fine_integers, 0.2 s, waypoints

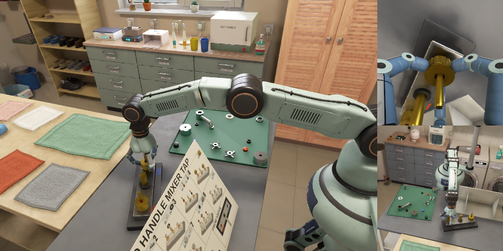R 687 117 68, 0 1 -100, -94 -34 -1, 38, tips 0 -27 132, 22 13 132, -23 13 132. Base. Camera 262 685 738, 32 -75 -59, -93 -36 -5
68706,11705,6773,-25662,17937,71,3760,0,-2735,13222,2248,1314,13194,-2349,1337,13211,0,0,0

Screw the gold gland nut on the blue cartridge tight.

68706,11677,6705,-27137,15625,92,4419,0,-3062,13245,2490,1425,13223,-2562,1550,13238,18,44,3
